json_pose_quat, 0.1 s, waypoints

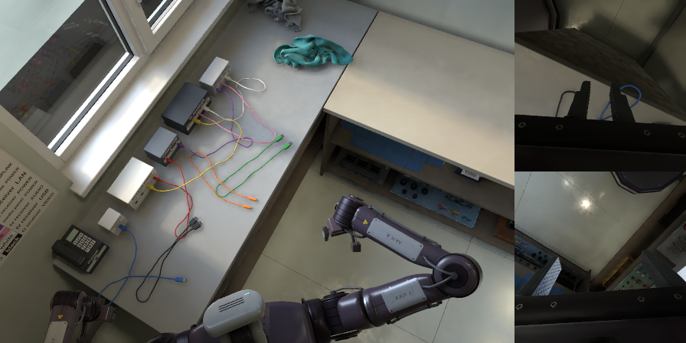R 329 -336 233, 0 0 -100, 0 100 0, 110. L 273 490 117, 0 0 -100, 34 94 -1, 26. Base. Camera -22 -85 1561, 43 -2 -90, -22 -97 -8
{"right": {"position": [0.329, -0.336, 0.233], "rotation": [0.002, 0.000, -1.000, 0.000], "gripper": 0.110}, "left": {"position": [0.273, 0.490, 0.117], "rotation": [0.002, -0.171, -0.985, 0.003], "gripper": 0.026}, "base": [0.000, 0.000, 0.000]}

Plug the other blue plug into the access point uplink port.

{"right": {"position": [0.329, -0.335, 0.233], "rotation": [0.001, 0.000, -1.000, 0.000]}, "left": {"position": [0.295, 0.446, 0.112], "rotation": [0.000, -0.334, -0.943, 0.003]}}
